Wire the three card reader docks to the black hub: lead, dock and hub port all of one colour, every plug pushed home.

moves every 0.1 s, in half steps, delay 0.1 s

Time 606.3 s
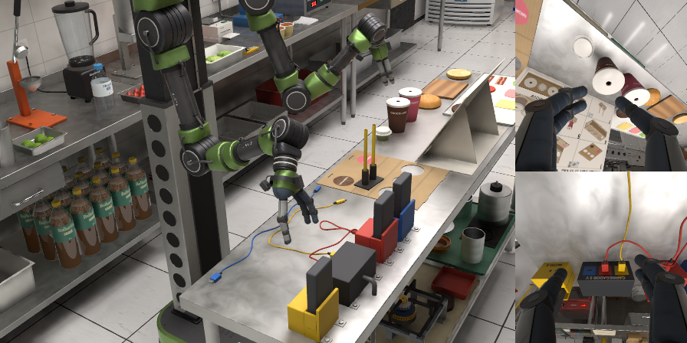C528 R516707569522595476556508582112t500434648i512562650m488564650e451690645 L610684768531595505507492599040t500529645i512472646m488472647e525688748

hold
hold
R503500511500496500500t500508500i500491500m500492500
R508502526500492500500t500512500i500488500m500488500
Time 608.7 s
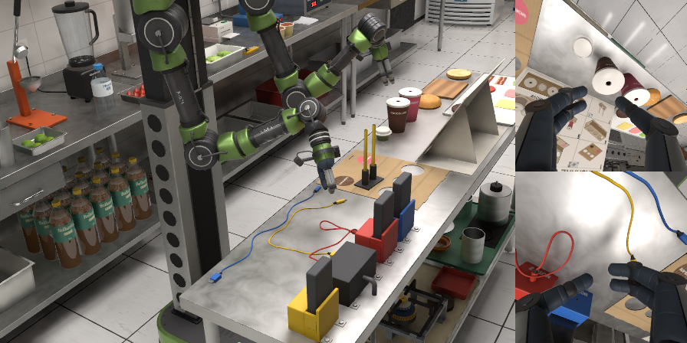C528 R544718631515599495489506599017t500483627i512516629m488517629e450691657 L610684768531595505507492599040t500529645i512472646m488472647e525688748

R530530571503472518500t500496503i500503502m500503502
R527532565504472516500
R523538556503476514500
R518542544503480511500
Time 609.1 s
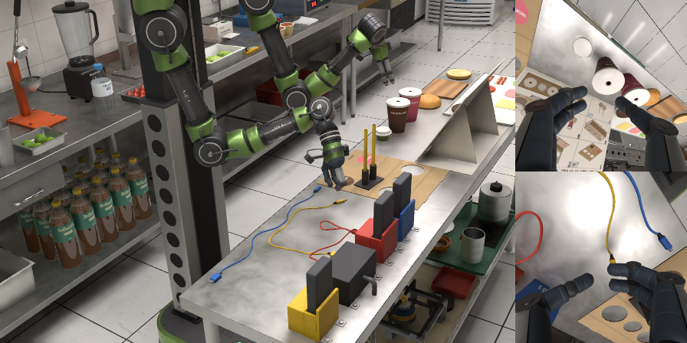C528 R549723642505600499474503596018t500482629i512517630m488517630e457690658 L610685768531595505507492599040t500529645i512472646m488472647e525688748

R510544529502488508500
R506540517501492505500
R499528509
R498514503
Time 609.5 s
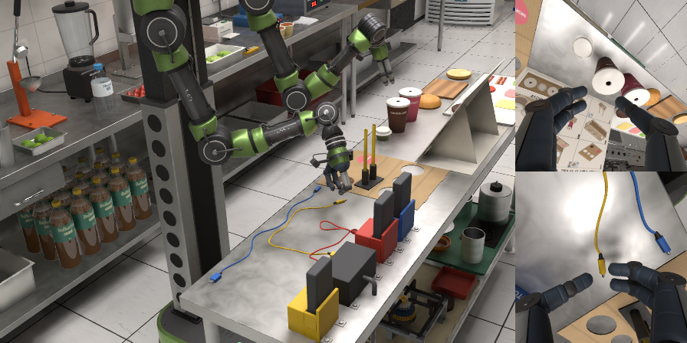C528 R551730647500600500467500594020t500481629i512517630m488518630e459689659 L610684768531595505507492599040t500529645i512472646m488472647e525688748

hold
hold
hold
R493518496500498500500
R490536494500496500500
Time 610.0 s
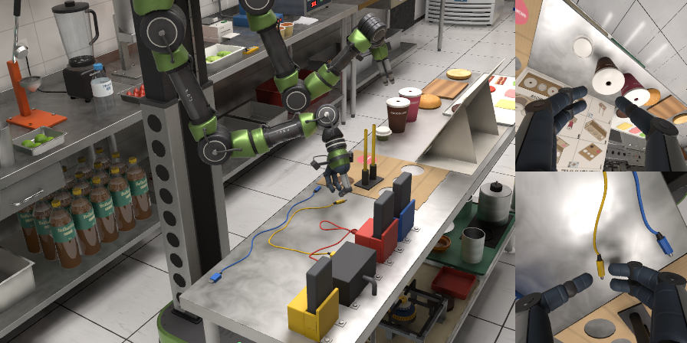C528 R551732647500600500466500594020t500481629i512517630m488518630e459689659 L610684768531595505507492599040t500529645i512472646m488472647e525688748

R490546494
R493542496501496498500t500504500i500496500m500496500
R495534497i500495500m500495500
R496528500t500504500m500495500
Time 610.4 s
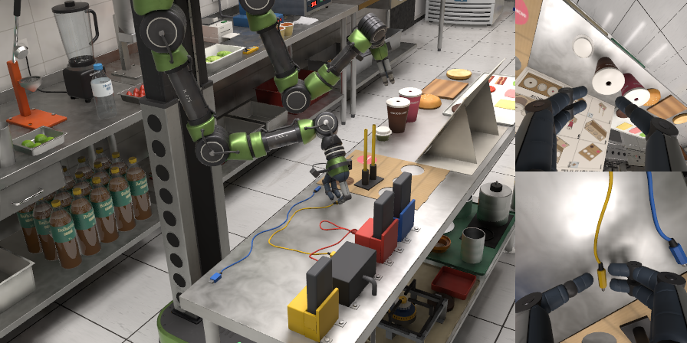C528 R550738646500600500464500593017t500483629i512516630m488517631e458689659 L610684768531595505507492599040t500529645i512472646m488472647e525688748

Rt500504500i500495500m500495500
Rt500504500i500495500m500495500
R497506501t500504501i500495500m500495500
Rt500499501i500500499m500499500
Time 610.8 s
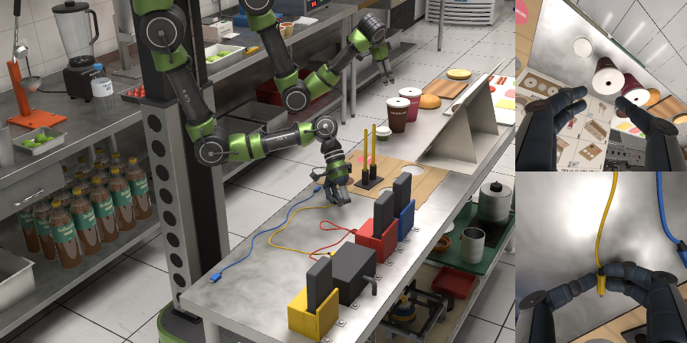C528 R550740646501600500464500593007t500487628i512511631m488511631e457689659 L610684768531595505507492599040t500529645i512472646m488472647e525688748

Rt500503499i500497498m500497498
Rt500506497i500494497m500494497
Rt500508496i500493497m500493496
Rm500493497
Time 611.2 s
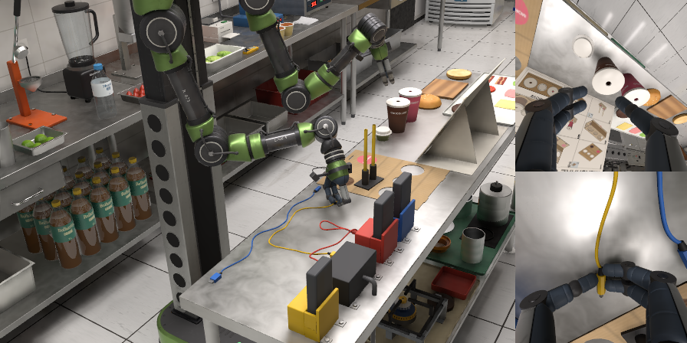C528 R550740646501600500464500593005t500488628i512510630m488511630e457690659 L610685768531595505507492599040t500529645i512472646m488472647e525688748

hold
hold
R496494500
R496482500
R492456490499504497500
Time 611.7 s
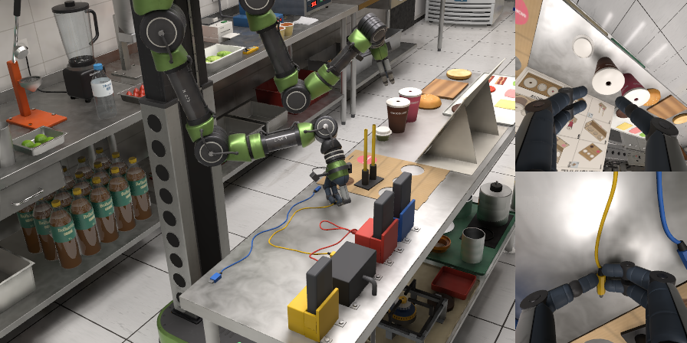C528 R550740646500600500464500593005t500488628i512510630m488510630e457690659 L610685768531595505507492599040t500529645i512472646m488472647e525688748

R488432477497508493500
R473414451497516486500
R460406427495522481500
R448408404494528478500
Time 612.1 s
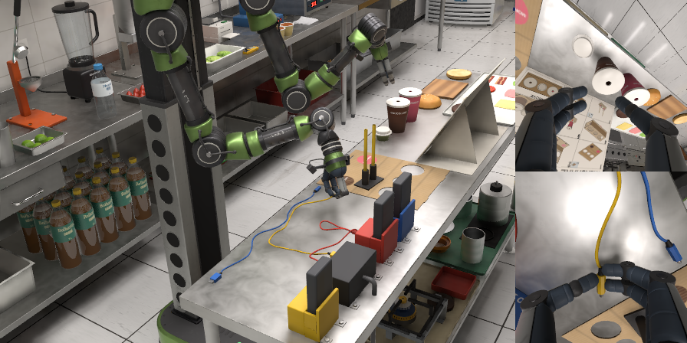C528 R548730642505600499469502595005t500488628i512510630m488510631e455690659 L610684768531595505507492599040t500529645i512472646m488472647e525688748

R442416391494532478500
R437426383494532478500
R435434379493532480500
R432442376491532483500
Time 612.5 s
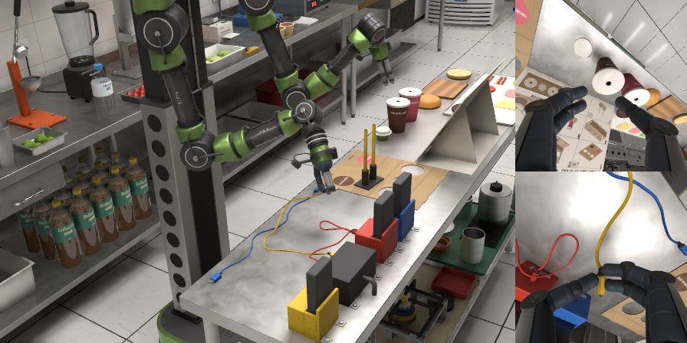C528 R540717625516598495486508599005t500488628i512510630m488510631e448691656 L610684768531595505507492599040t500529645i512472646m488472647e525688748

R431448373492532486500
R431458370493532489500
R429466369493530491500
R427474368493530496500
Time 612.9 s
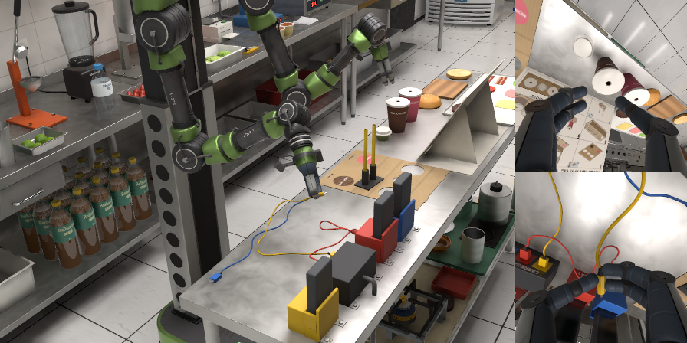C528 R529709604523597488504511599005t500488628i512510630m488510631e443692655 L610684768531595505507492599040t500529645i512472646m488472647e525688748

R426482367496530500500
R424492366499530502500
R424502366500528504500
R426512367503528507500
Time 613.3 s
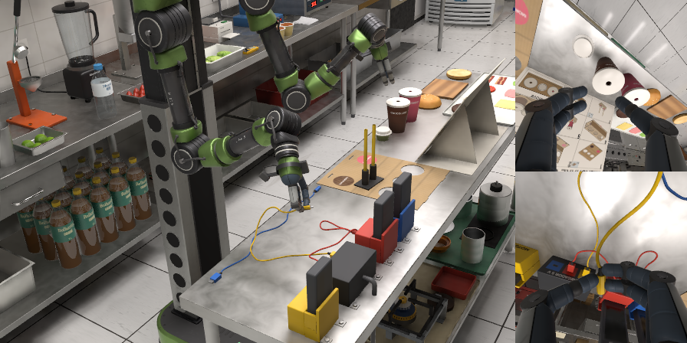C528 R518707583521596483520513597005t500488628i512510630m488510631e443692652 L610684768531595505507492599040t500529645i512472646m488472647e525688748

R426524370507528509500
R426534370510528511500
R430544372513528513500
R433556374517526515500
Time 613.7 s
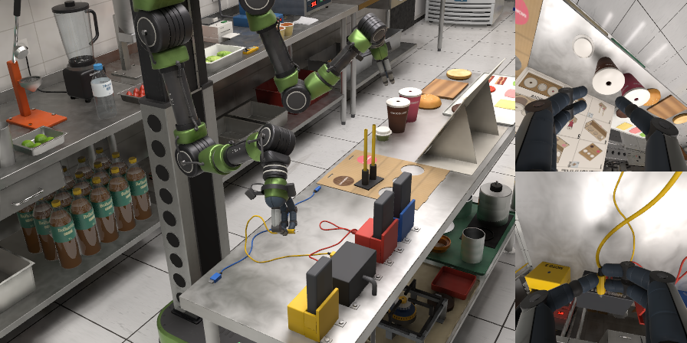C528 R507711562514598485534510594004t500488628i512510630m488510631e447691645 L610684768531595505507492599040t500529645i512472646m488472647e525688748

R438566377519526516500
R447572387520524517500
R457574397519522516500
R473568416515518514500
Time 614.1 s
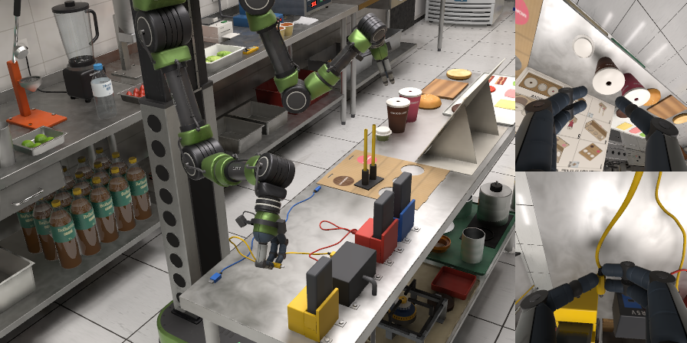C528 R497721543504600494546503589004t500488628i512509630m488510631e453687632 L610684768531595505507492599040t500529645i512472646m488472647e525688748

R488556439513512510500
R498536464
R500518484503504502500
hold
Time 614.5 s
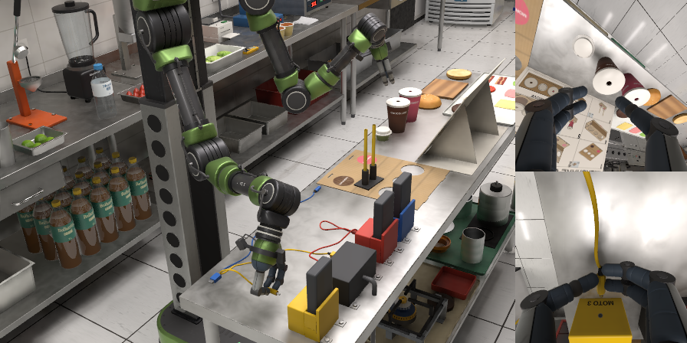C528 R495730534499600502551499586004t500488628i512509630m488510631e458681621 L610684768531595505507492599040t500529645i512472646m488472647e525688748

hold
hold
hold
hold
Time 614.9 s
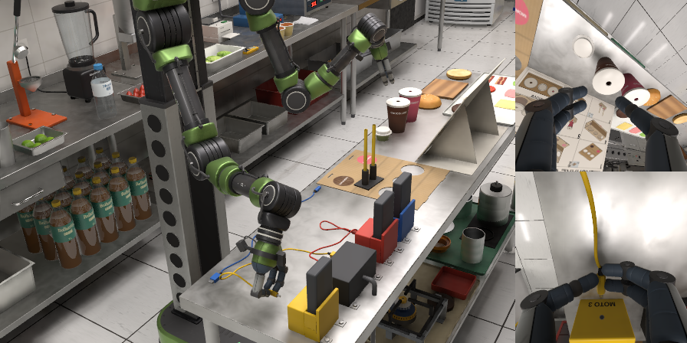C528 R495731533499600501552499585004t500488628i512509630m488510631e458681620 L610684768531595505507492599040t500529645i512472646m488472647e525688748

hold
hold
R500500500
hold
hold
R499498502
R499498502
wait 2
R520502486
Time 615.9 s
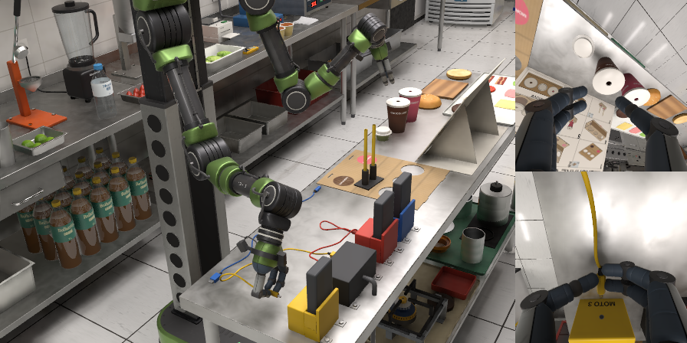C528 R496731533499600501552499585004t500488628i512509630m488510631e458681620 L610684768531595505507492599040t500529645i512472646m488472647e525688748

R540504472498498499500
R548504466
R541500471
R528498480
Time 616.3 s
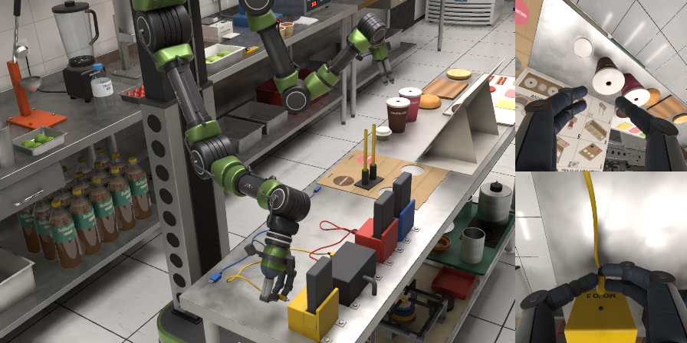C528 R501732529499600501551500586004t500488628i512509630m488510631e462678616 L610684768531595505507492599040t500529645i512472646m488472647e525688748

R520498486
R516498489
R513498489
R510498492
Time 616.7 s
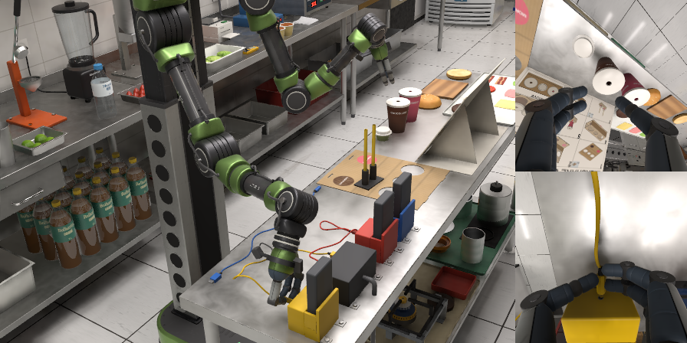C528 R505731527499600501551500586004t500488628i512509630m488510631e465675613 L610684768531595505507492599040t500529645i512472646m488472647e525688748

hold
R504498498
hold
hold
R508498495t500510494i500491495m500491495
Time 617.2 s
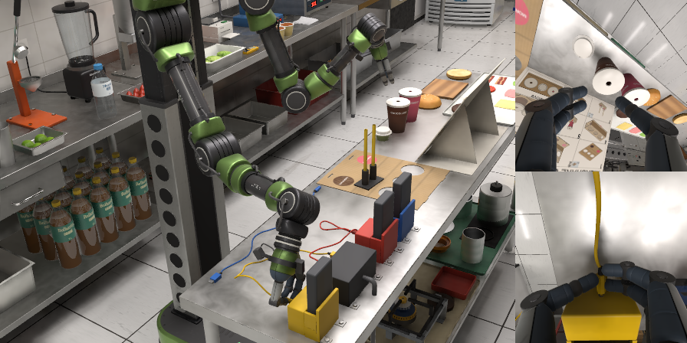C528 R505732526499600501551500586004t500488628i512509630m488510631e466674612 L610684768531595505507492599040t500529645i512472646m488472647e525688748

R511498493t500512492i500490494m500489494
R515498490t500513492i500489494
R519496488
R519496488m500489494
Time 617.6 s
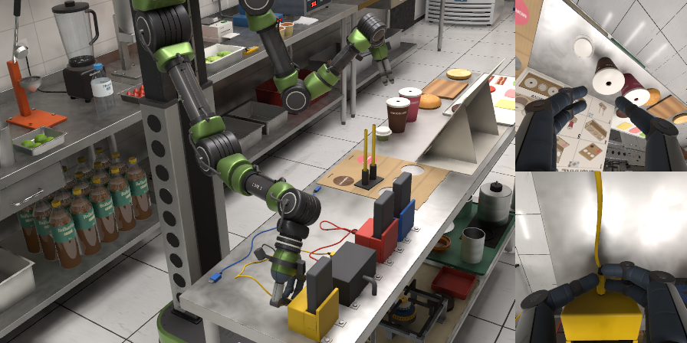C528 R506732526499600501551500586002t500490627i512509630m488510630e466673611 L610684768531595505507492599040t500529645i512472646m488472647e525688748

R520496486
R520494486498500499500
hold
hold
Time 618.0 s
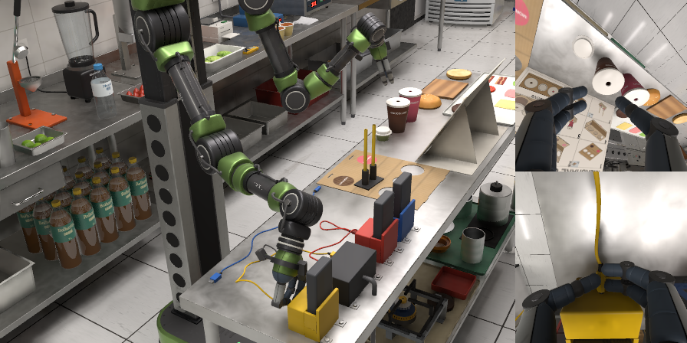C528 R507732525498600501552500586002t500491626i512509631m488510631e468671610 L610684768531595505507492599040t500529645i512472646m488472647e525688748

hold
hold
hold
hold
R515496490
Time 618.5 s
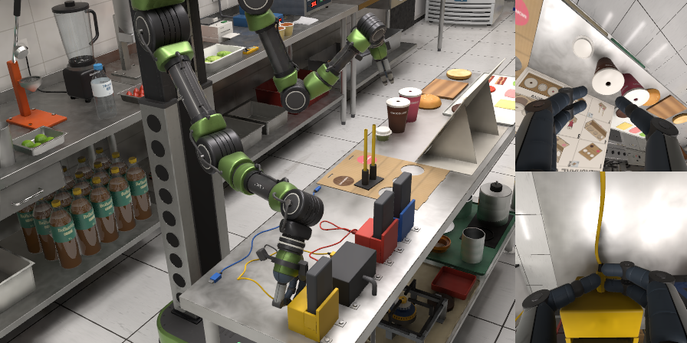C528 R507732525498600501552500586002t500491626i512509631m488510631e468671609 L610684768531595505507492599040t500529645i512472646m488472647e525688748

R514494492
R519494488
R524494484
hold
R525494485
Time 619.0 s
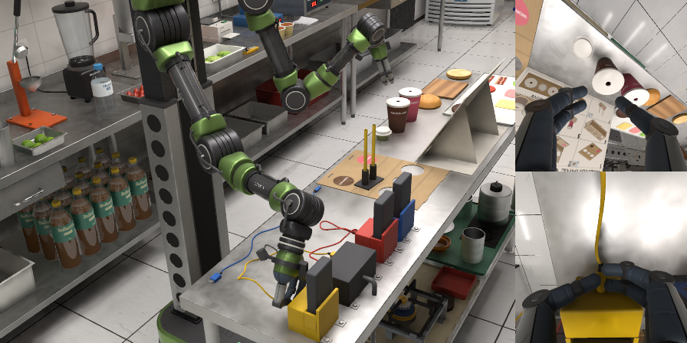C528 R507732525498600502552500586002t500491627i512509631m488510631e468671609 L610684768531595505507492599040t500529645i512472646m488472647e525688748

hold
R524494484
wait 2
R523492486t500511493i500488492m500488493
R520492486
R526492483
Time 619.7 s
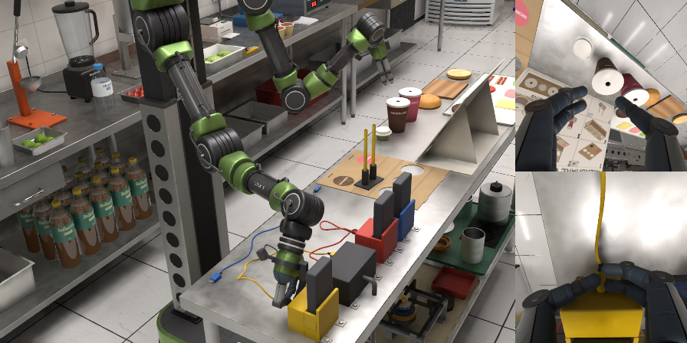C528 R507732525498600502552500586002t500491627i512509631m488510631e468671609 L609684769531595505507492599040t500529645i512472646m488472647e525688748

R531492479
hold
R531492479
hold
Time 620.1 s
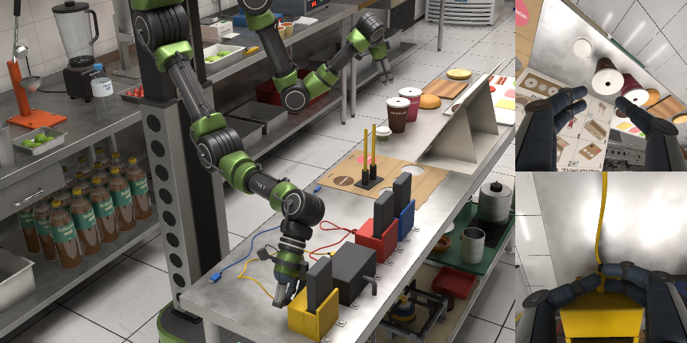C528 R507732525498600502552500586002t500491627i512509631m488510631e469670608 L609684769531595505507492599040t500529645i512472646m488472647e525688748

hold
hold
hold
hold
R532494477
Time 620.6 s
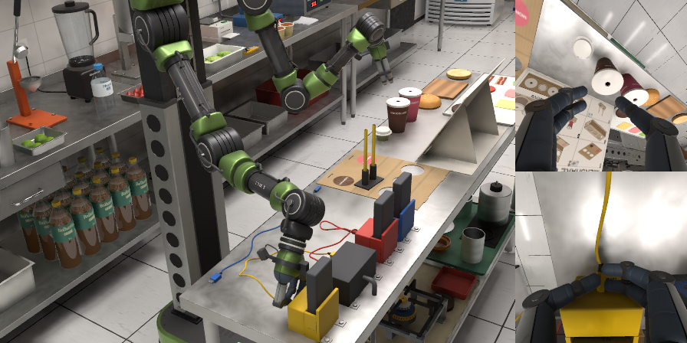C528 R507731525497600502552500586002t500491627i512509631m488510631e469670608 L609684769531595505507492599040t500529645i512472646m488472647e525688748

hold
hold
hold
hold
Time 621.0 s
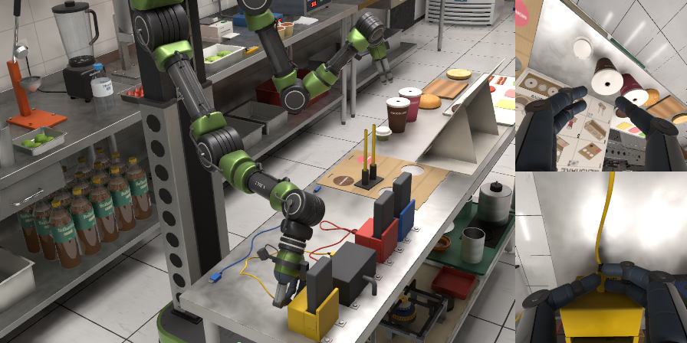C528 R507731525497600502552500586002t500491627i512509631m488510631e469670608 L609684769531595505507492599040t500529645i512472646m488472647e525688748

hold
R523494486
R511494493
R503494499
R499494502
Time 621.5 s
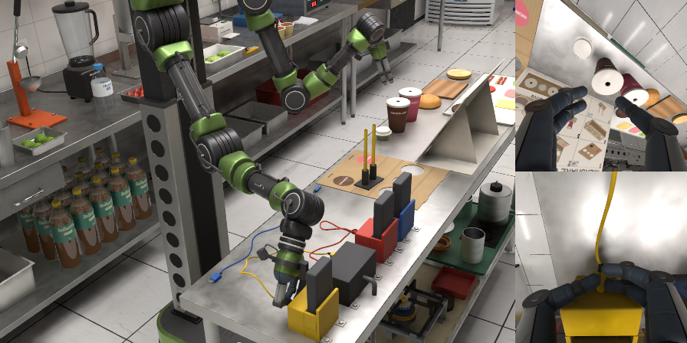C528 R507731525498600501551500586002t500491627i512509631m488510631e469671609 L609684769531595505507492599040t500529645i512472646m488472647e525688748

R501494503
R501494503
hold
hold
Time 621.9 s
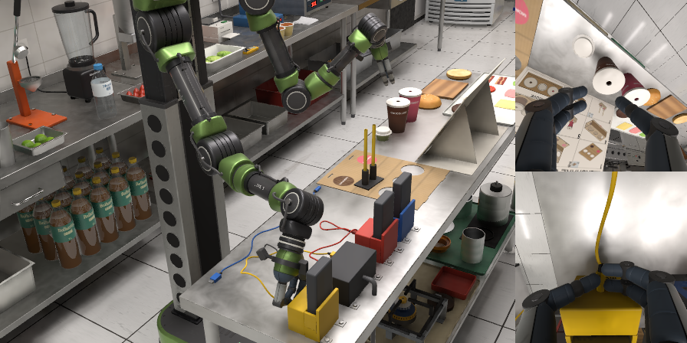C528 R507731525499600501551500586002t500491627i512509631m488510631e467673611 L610684768531595505507492599040t500529645i512472646m488472647e526688748

hold
hold
Rt500506496i500494496m500494496
R502496501t500500499i500499500m500499500
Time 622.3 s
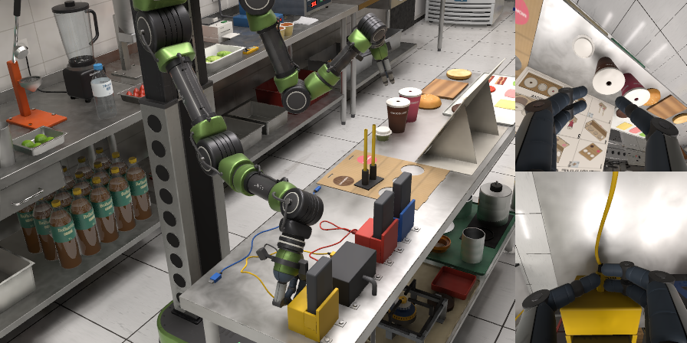C528 R507731525499600501551500586002t500491627i512509631m488510631e467673611 L610684768531595505507492599040t500529645i512472646m488472647e525688748

Rt500498500i500502500m500501500
R500494500t500497500i500503500m500503500
R500486500t500496501i500505500m500504500
R499474502t500493501i500509500m500508500
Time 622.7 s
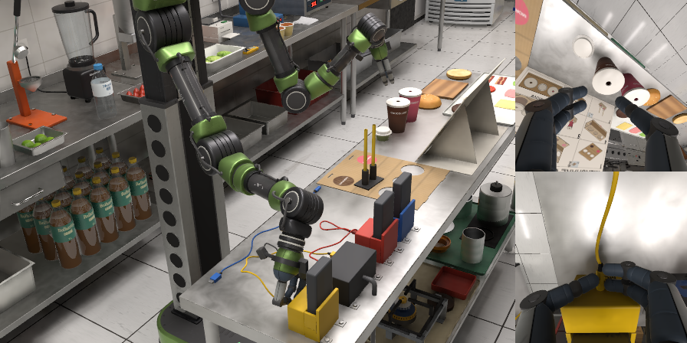C528 R507731525499600501551500586006t500488627i512511631m488511631e467672611 L610684768531595505507492599040t500529645i512472646m488472647e525688748

R497460512498496499500t500495502i500507500m500506500
R494450529495492497500t500496502
R499450556490482494500t500498501
R507454579483474490500
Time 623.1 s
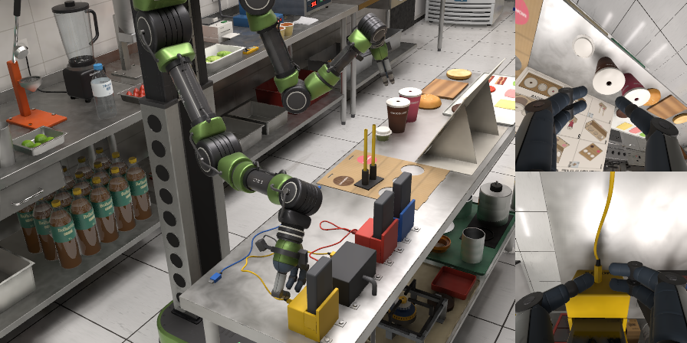C528 R507725527500600499549501587018t500482629i512518631m488518631e466674612 L610684768531595505507492599040t500529645i512472646m488472647e525688748

R516462603479466488500t500499500
R521466617477462488500
R525472629477458488500
R527476635478456489500
